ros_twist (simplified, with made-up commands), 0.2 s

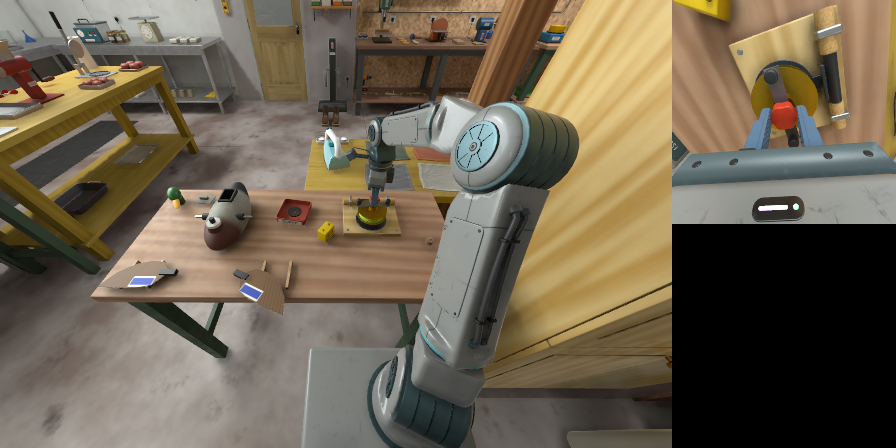R 585 28 119, -1 0 -100, 98 -21 -1, 31. Camera 18 151 602, 68 0 -73, 1 -100 0

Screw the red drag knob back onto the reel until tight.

twist: {linear: {x: -0.002, y: 0.000, z: 0.000}, angular: {x: -0.02, y: 0.01, z: -2.24}}
gripper: {position: 0.000}
